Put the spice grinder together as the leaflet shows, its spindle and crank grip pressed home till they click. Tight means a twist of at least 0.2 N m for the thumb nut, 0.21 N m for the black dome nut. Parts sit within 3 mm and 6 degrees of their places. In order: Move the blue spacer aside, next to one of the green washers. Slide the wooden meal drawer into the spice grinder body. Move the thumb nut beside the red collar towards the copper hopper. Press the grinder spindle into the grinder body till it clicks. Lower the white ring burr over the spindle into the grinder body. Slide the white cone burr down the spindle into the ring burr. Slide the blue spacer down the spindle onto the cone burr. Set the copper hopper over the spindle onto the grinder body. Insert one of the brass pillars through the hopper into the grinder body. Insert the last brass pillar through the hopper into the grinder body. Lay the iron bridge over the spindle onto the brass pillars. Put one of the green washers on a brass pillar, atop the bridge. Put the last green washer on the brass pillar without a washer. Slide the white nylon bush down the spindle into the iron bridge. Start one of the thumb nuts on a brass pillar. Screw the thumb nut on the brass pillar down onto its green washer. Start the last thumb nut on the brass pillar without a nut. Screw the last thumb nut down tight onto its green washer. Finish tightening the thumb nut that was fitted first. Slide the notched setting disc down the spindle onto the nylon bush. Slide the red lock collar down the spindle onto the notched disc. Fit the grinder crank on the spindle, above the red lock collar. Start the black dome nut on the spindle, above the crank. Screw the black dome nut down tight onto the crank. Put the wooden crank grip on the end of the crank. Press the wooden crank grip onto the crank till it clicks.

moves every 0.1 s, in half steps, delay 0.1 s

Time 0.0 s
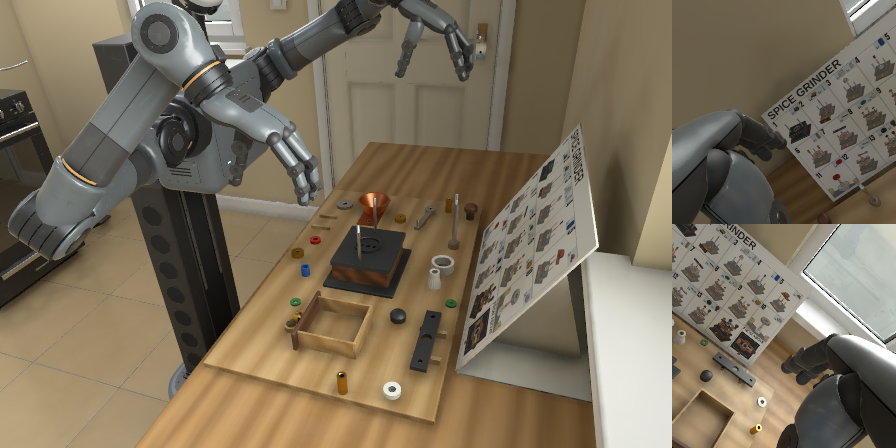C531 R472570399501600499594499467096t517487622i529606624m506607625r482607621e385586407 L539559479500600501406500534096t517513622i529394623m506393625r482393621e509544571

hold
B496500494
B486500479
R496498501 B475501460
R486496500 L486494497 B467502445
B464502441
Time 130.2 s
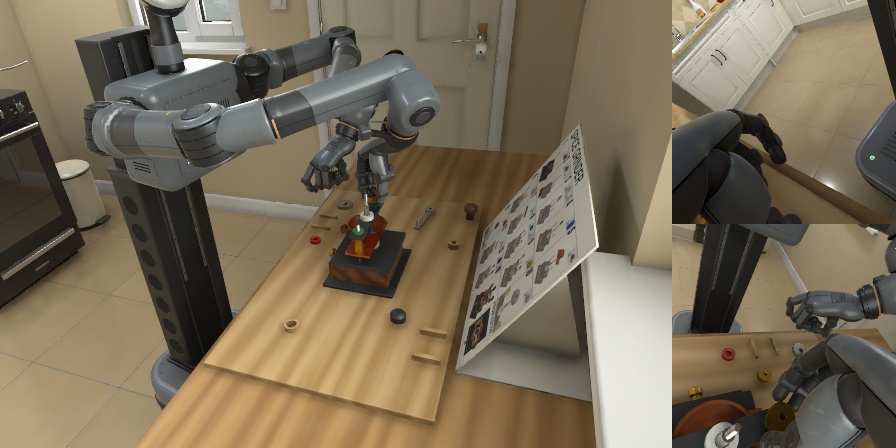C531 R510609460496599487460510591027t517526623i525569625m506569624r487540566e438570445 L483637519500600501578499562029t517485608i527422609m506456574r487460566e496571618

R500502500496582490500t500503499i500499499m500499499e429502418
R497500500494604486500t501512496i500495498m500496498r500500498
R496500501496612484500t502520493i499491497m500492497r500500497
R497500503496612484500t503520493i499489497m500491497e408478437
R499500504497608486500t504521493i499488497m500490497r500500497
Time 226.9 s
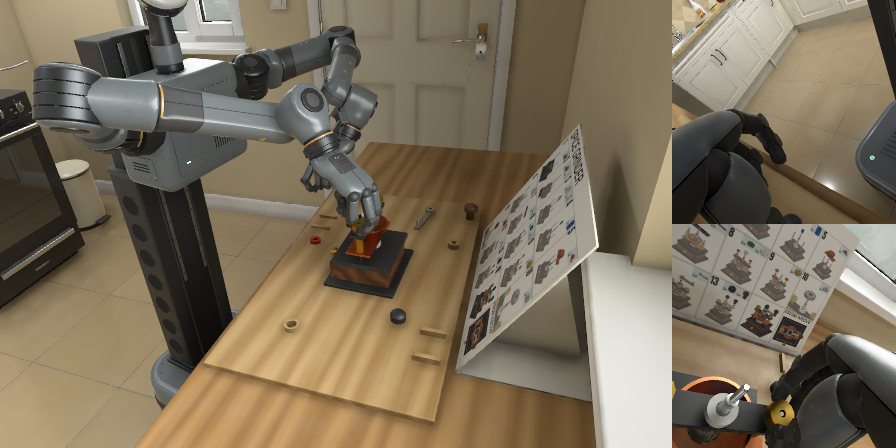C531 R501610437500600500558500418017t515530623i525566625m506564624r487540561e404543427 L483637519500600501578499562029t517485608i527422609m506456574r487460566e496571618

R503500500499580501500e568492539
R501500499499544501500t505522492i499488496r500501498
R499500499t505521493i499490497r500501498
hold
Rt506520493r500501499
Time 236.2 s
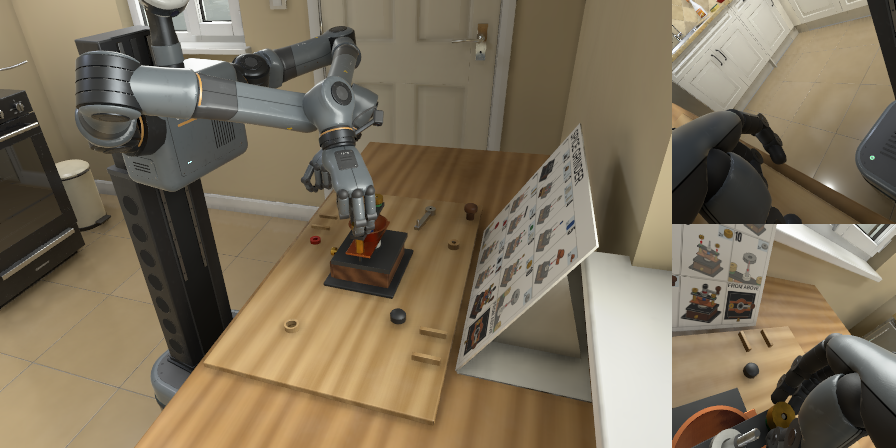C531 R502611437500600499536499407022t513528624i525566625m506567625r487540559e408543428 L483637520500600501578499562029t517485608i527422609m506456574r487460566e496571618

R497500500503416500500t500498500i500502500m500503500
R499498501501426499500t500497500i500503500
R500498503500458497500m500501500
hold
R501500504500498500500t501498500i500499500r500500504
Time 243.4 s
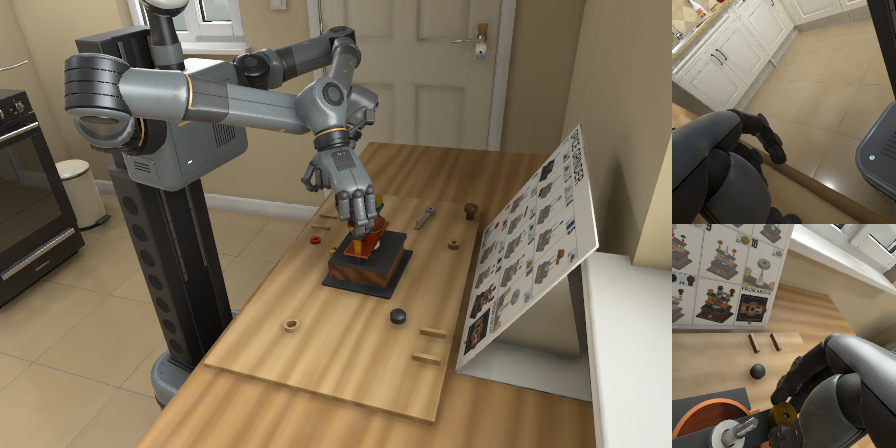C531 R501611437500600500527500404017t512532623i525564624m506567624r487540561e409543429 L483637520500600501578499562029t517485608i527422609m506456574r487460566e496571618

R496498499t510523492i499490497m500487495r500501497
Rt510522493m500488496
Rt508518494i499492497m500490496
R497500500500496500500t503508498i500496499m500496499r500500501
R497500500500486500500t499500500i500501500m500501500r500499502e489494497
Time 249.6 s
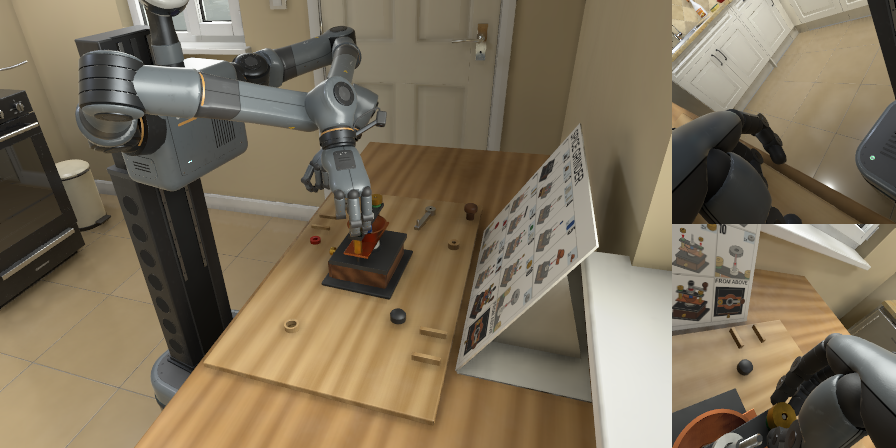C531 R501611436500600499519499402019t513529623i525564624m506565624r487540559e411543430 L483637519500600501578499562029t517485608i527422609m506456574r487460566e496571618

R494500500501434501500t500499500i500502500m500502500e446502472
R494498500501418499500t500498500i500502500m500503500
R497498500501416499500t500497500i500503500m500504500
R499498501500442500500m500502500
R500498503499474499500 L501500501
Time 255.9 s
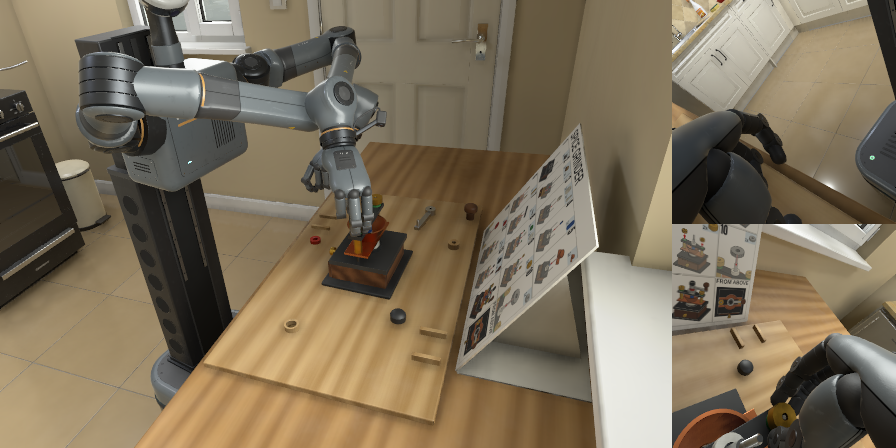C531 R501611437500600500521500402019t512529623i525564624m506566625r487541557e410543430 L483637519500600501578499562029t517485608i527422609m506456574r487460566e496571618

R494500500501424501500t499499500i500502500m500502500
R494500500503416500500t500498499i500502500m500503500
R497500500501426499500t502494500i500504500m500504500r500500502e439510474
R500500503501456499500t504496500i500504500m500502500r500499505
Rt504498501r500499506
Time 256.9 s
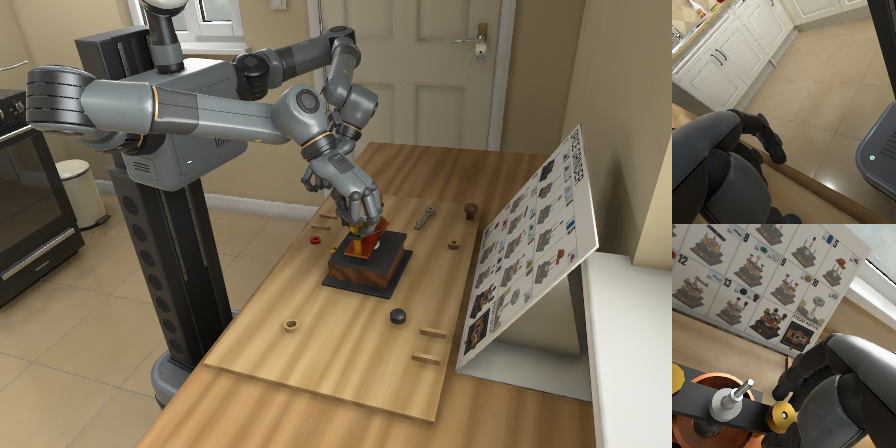C531 R500610437500600500575500434028t516525623i526569625m506569625r487540566e396545423 L483637519500600501578499562029t517485608i527422609m506456574r487460566e496571618

Rt502515495i499492497m500493497r500500498
Rt504527489i499486495m500488494r500500497
Rt504532486i499483494m500485493r500500497
R500498500499514499500i499483494m500484493r500500497
R501498499500550500500i499482494r500500497
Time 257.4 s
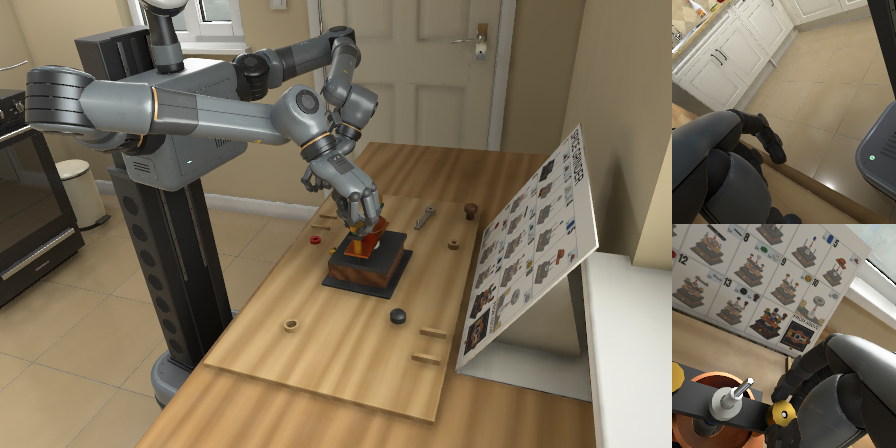C531 R500611437500600500575500434017t516531622i525565624m506565624r487540564e397545423 L483637519500600501578499562029t517485608i527422609m506456574r487460566e496571618

R503498497499582501500r500500497e565486531
R500498497499594501500t507531486i499484494m500483493r500500497 L500500500
R499498499497580500500
R499498499499544499500t512533486i499485495m500484493r500501497
hold
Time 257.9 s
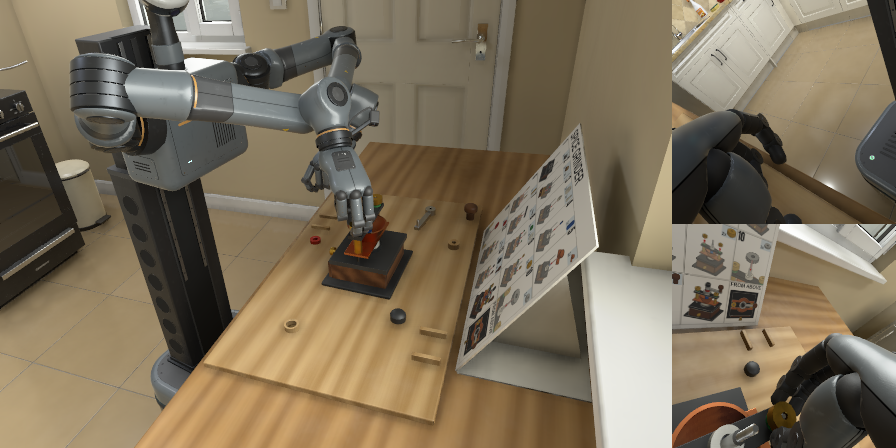C531 R501611437500600500522500402016t511531622i525563624m506565624r487540560e410543430 L484637520500600501578499562029t517485608i527422609m506456574r487460566e496571618

hold
Rt513532486r500501499
Rt508520493i499491497m500490496 L507504496
Rt501504499i500498499m500498499r500500501 L525512483
R499498499t499499500i500501500m500501500r500499501 L541520473
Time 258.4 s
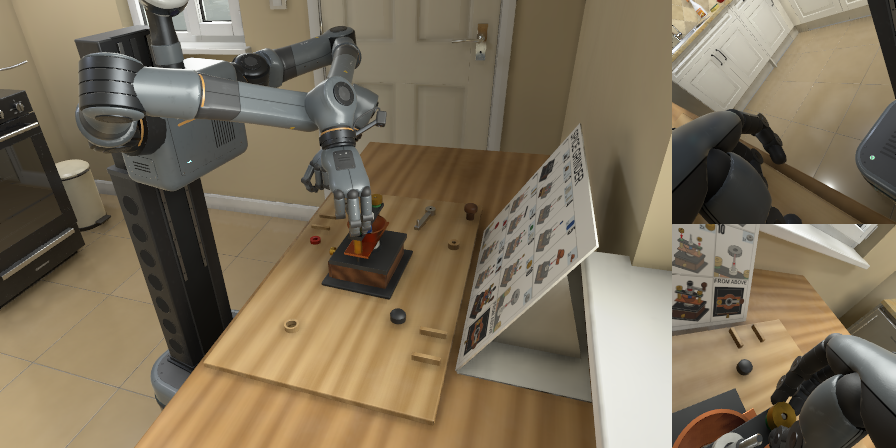C531 R501611437501600500516500401017t512530622i525564624m506565624r487542557e412544430 L485637519500600501578499562029t517485608i527422609m506456574r487460566e497573616

Rt499499500i500501500m500501500 L549522470
R497500500t500499500i500502500m500502500 L542520474
R497498500t500499500i500502500m500503500 L521510487
Rt502492500i501508500m500507500r500500502 L506502497
R500496503t505490500i501510500m500507500r500499505
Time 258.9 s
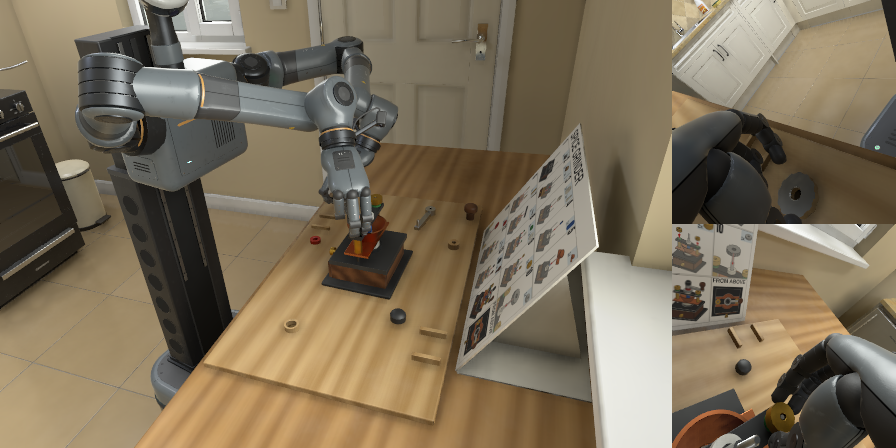C531 R500610436500600500516500401024t511527623i525567624m506568624r487541558e412544430 L494642513500600501578499562029t517485608i527422609m506456574r487460566e501577610

R500488503t505493500i501506500r500499506
R503470503r500500505e497484509
R504448507500490500500t502500501r500500503e489476509
R507434518500472500500r500500502e480476503
R510436530501456501500e476482499
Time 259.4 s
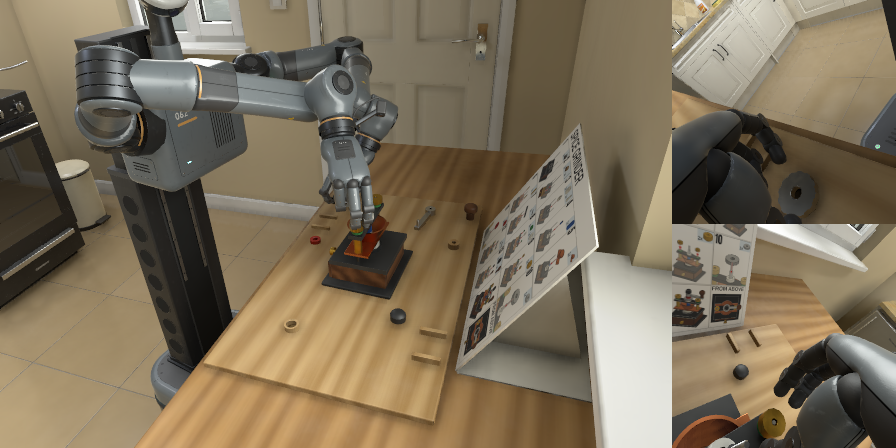C531 R501602438500600500521500402039t516518623i526574624m506574624r487540565e409539431 L494642513500600501578499562029t517485608i527422609m506456574r487460566e500577610

R513458535501446501500r500500501e476490493
R516482541500440500500i500500501e477500489
R517500542500438500500e480508486
R517510542500438500500e484512485
R516512541501440499500e487514485
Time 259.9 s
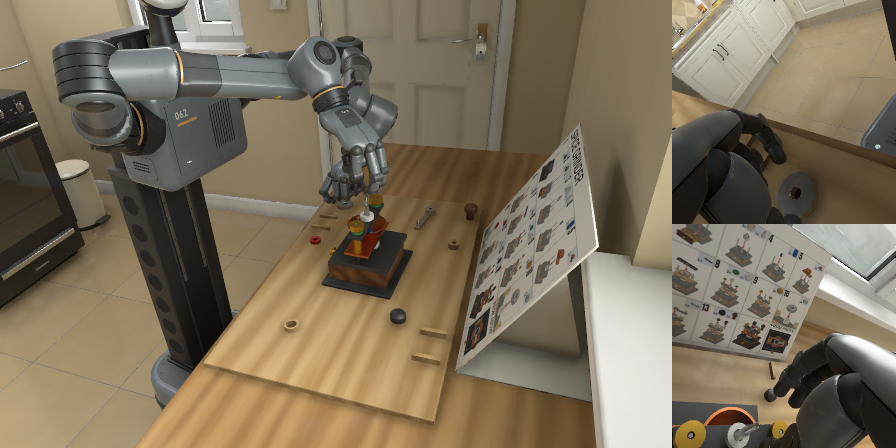C531 R505595447500600499563500422039t517519624i526575625m506574624r487540567e405539430 L494642513500600501578499562029t517485608i527422609m506456574r487460566e500577611

R514512542501440499500e490514487
R516516544503438500500e494516489
R516522538503444500500
R513536530501456499500
R509546520501470499500
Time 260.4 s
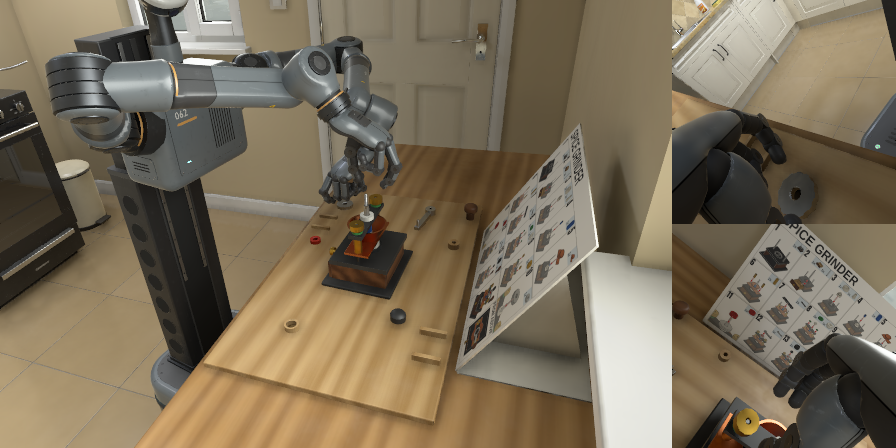C531 R509600459500600499596500472039t517519624i526575625m506574624r487540567e404544426 L494642513500600501578499562029t517485608i527422609m506456574r487460566e500577611

R503542508
R499534501
R497528500500500500500
R499522501
R500512500
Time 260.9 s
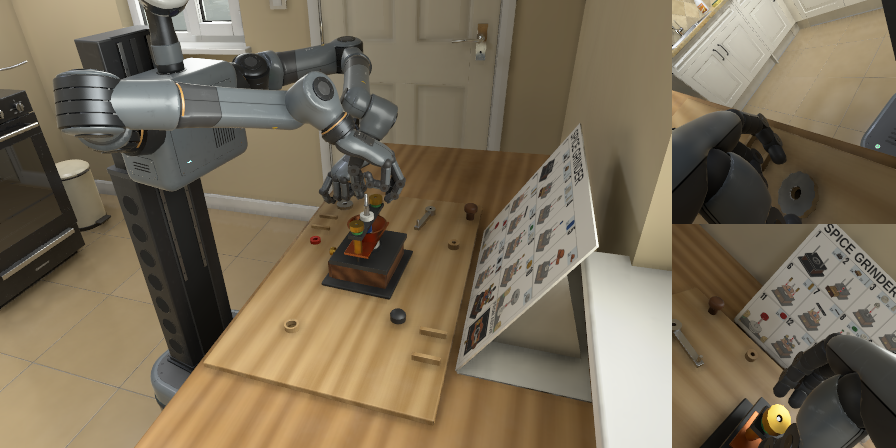C531 R510609460500600500598500481039t517519624i526575625m506574624r487540567e405548425 L494642513500600501578499562029t517485608i527422609m506456574r487460566e500577611

hold
hold
hold
Rt500505500i499494500m500496501
hold
Rt500505500i499493500m500495500
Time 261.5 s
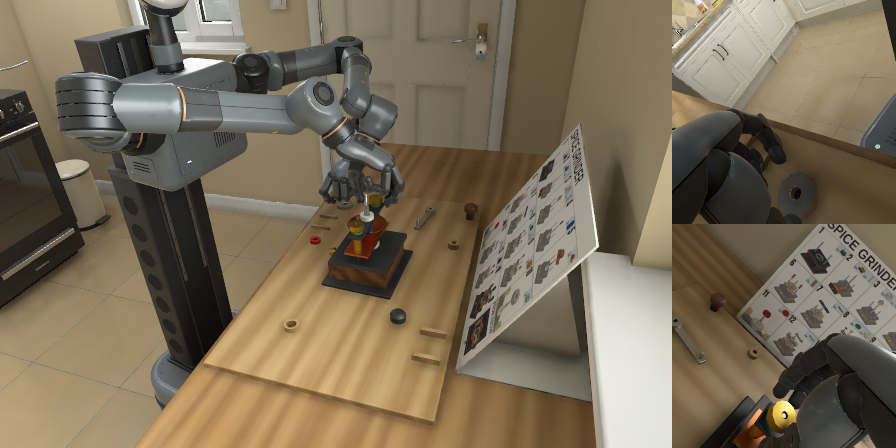C531 R510611460500600499598500481034t517521624i526571625m506573625r487540567e405548424 L494642513500600501578499562029t517485608i527422609m506456574r487460566e500577610

Rt500505500i499493500m500494500
Rt500505500i499493500m500494500
Rt500505500i500498500m500494500
Rt500505500i500499499m500499500
Rt500504499i499494499m500497499
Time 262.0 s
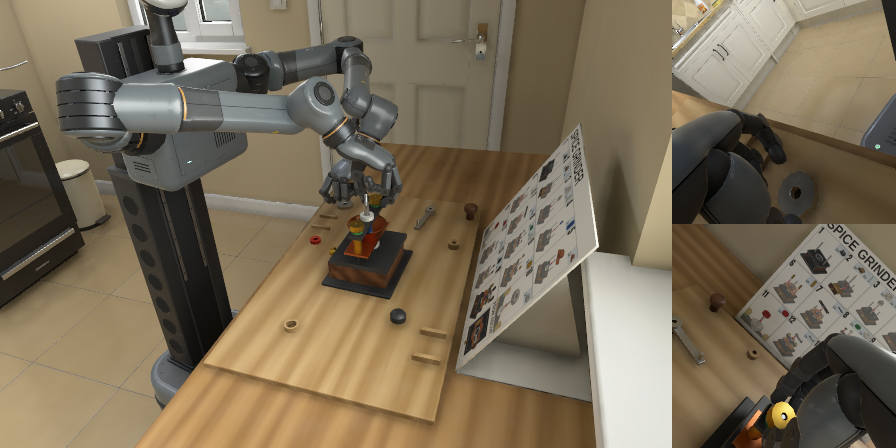C531 R510611460500600499598500481021t517528624i525566625m506566625r487540567e405548424 L494642513500600501578499562029t517485608i527422609m506456574r487460566e500577611

Rt502517495i499486496m500491496r500500498
Rt503528489i498480494m500484493r500500497
R499500501500514500500t504534485i498478491m500481491
R499498501500550500500t503528488i498481493m500485493r500500497e524486518
R500498500500580500500t503524490i499483494m500487494r500500497
R500498500499594499500t505527489i499482494m500485494r500500497e557480542
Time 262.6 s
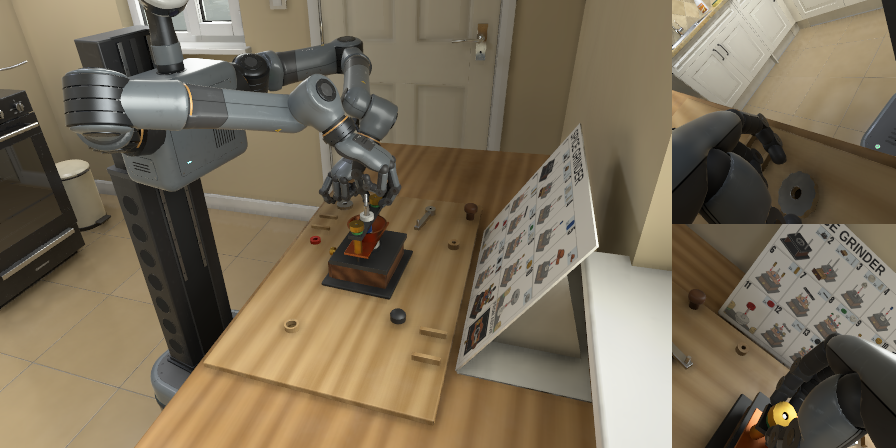C531 R510611461500600500587500451017t513530623i525563625m506565624r487540562e410546428 L494642513500600501578499562029t517485608i527422609m506456574r487460566e500577611

R500498500499582499500t509531487i498481493m500483493r500500497
R499496499497546500500t510533486m500482492
R496496499t512533486r500501497
hold
hold
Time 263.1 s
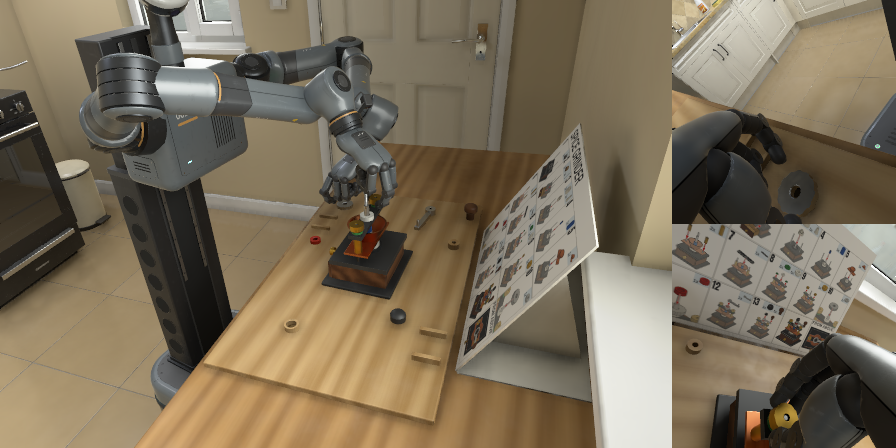C531 R511611461501600500563499423016t512530623i525562625m506565625r487541558e417545433 L494642513500600501578499562029t517485608i527422609m506456574r487460566e500577611

R496498499500494500500t507521493i499489496m500489495
R496498499500482500500t500504499i500498499m500498499r500500501
R496496499501456501500t499499500i500501500m500501500
R496496499501430501500t499498500i500501500m500501500e452508466
R494498497500418500500t499498500i500501500m500502500
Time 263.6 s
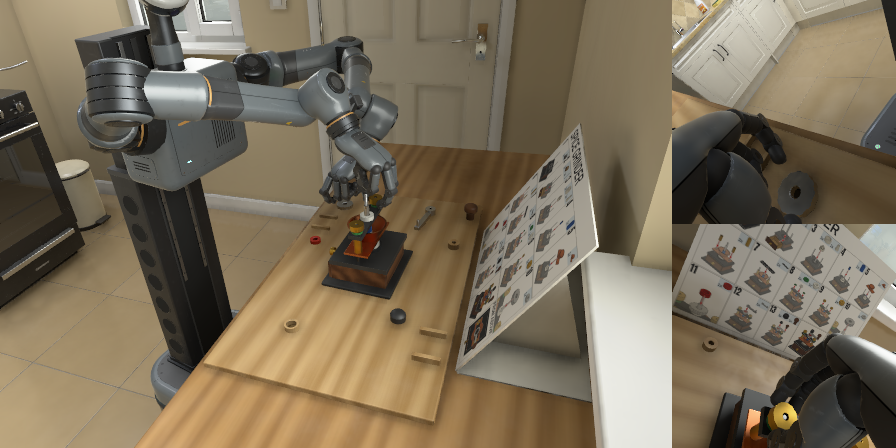C531 R510611461500600500584500446021t512528623i525565625m506567625r487541558e411546429 L494642513500600501578499562029t517485608i527422609m506456574r487460566e500577610

R496498499500422500500t499498500m500502500
R499498501500450500500t501496500i500504499m500505500r500499502
R501496501500480500500t503497501m500503500r500499505 L500500503
Rt504498501i500503499m500501500r500499506
Ri500501500r500500505
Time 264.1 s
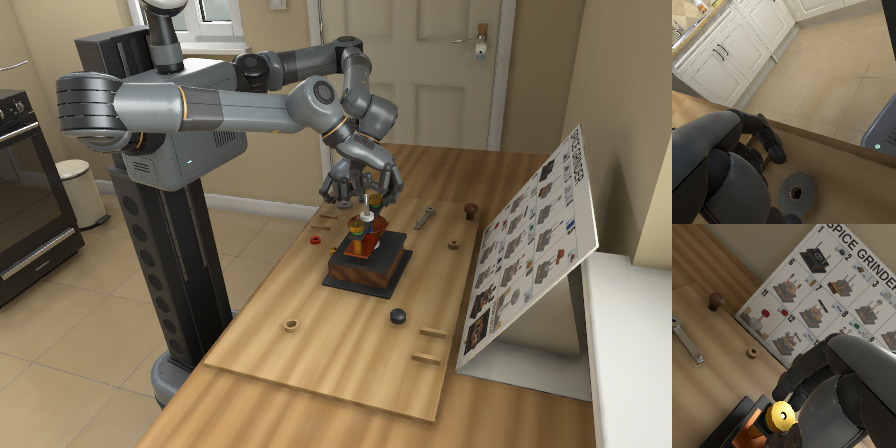C531 R510610460500600499598500480029t513524623i526570625m506571625r487540562e405548425 L494642513500600501578499562029t517485608i527422609m506456574r487460566e500577611

Rt503504500i500497500m500497500r500500504
Rt502507500i500496500m500494500
R499500499i500495500 L499500499
Rt500505500i500495500m500494500
Rt500500499i500498500m500499499
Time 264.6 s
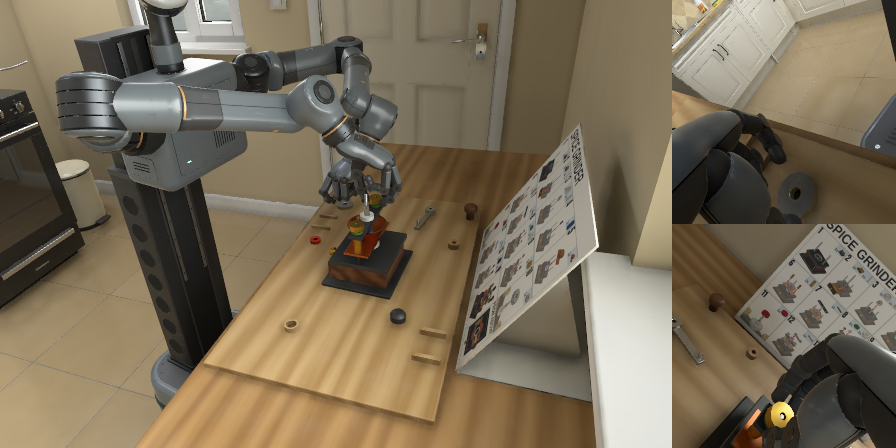C531 R510610460500600499598500480021t517529624i525566625m506566625r487540567e405548425 L494642513500600501578499562029t517485608i527422609m506456574r487460566e500577611

Rt501514496i500494498m500493497r500500499
Rt503527490i499488496m500487494r500500497
Rt505536484i499483494m500482492
R500500500500506500500r500500497
R500500500500538500500t505534485r500500497e517488514
R501500501499574499500r500500497
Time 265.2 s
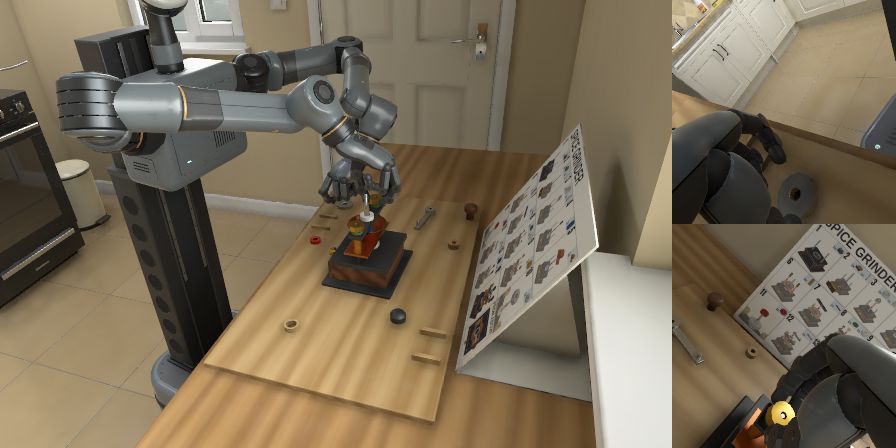C531 R510610461500600500595500470017t515531623i525565624m506565625r487540563e407547426 L494642513500600501578499562029t517485608i527422609m506456574r487460566e500577611

R503500500499592499500m500482492r500500497
R501500499499588499500e560484545
R500500497499556499500t510534485r500501497
R499500499500522500500
hold
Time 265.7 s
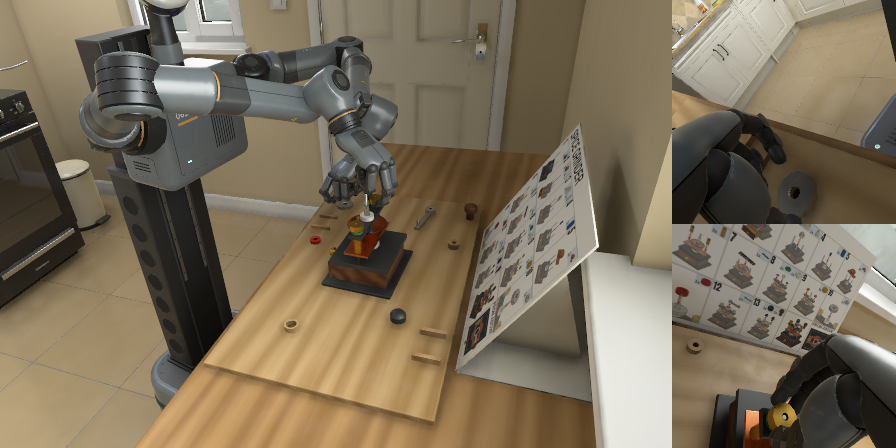C531 R511610461501600499563499422017t511531623i525563624m506566625r487541558e417544433 L494642513500600501578499562029t517485608i527422609m506456574r487460566e500577611

Rt512534485m500480491r500501499
Rt510527490i499489496m500485494
R499500499499492501500t503509498i500496499m500495498
R497500497500480500500t499500500i500501500m500501500r500499501
R497500497501456501500t499499500i500501500
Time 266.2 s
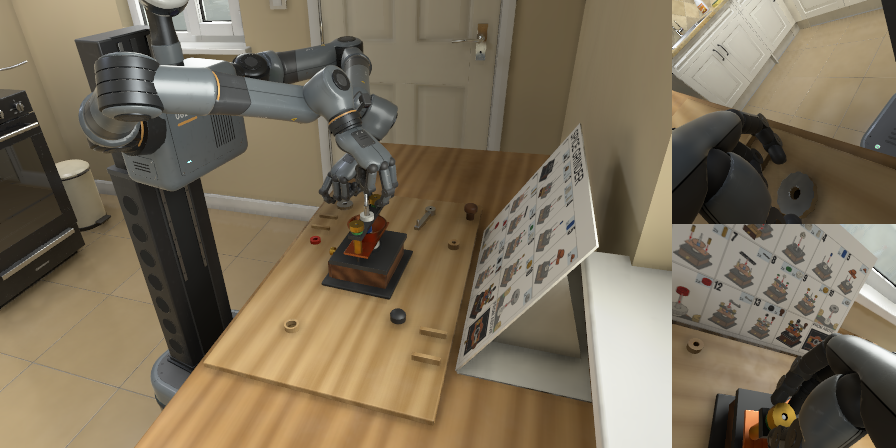C531 R511610461500600499568499427019t512530623i525564624m506566625r487541558e416545432 L494642513500600501578499562029t517485608i527422609m506456574r487460566e500577611

R497502497501430501500t499499500i500501500m500502500e452508466
R496500499503418500500t499498499i500502500m500503500
R496500499501420499500t500495499i500505500m500505500r500500501
R499500501501448499500t503495500i500505500m500502500r500500504
R501498504501480499500t504497501i500504500r500499506 L501500501
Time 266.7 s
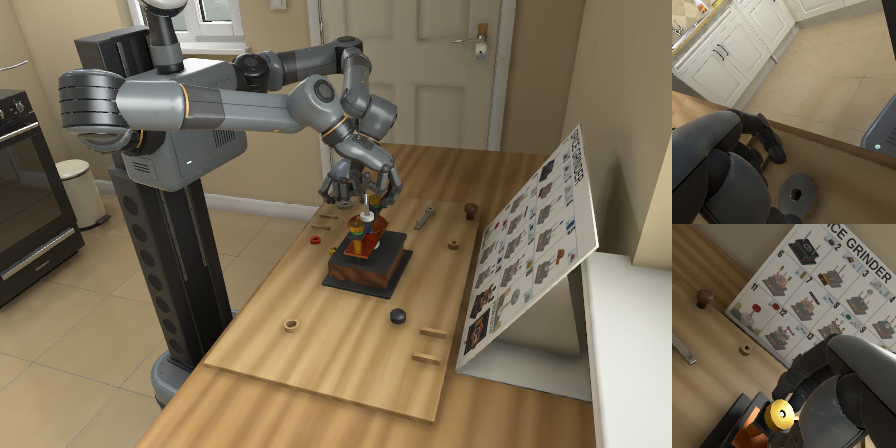C531 R510611460500600499598500479029t512524623i526570625m506571625r487541560e405548425 L494642513500600501578499562029t517485608i527422609m506456574r487460566e500577610

Rt504499501i500501500m500499500r500500506
Ri500498500r500500504
Rt502504500m500496500r500500503
Rt501506500i500495500m500494500
Ri500495500m500494500
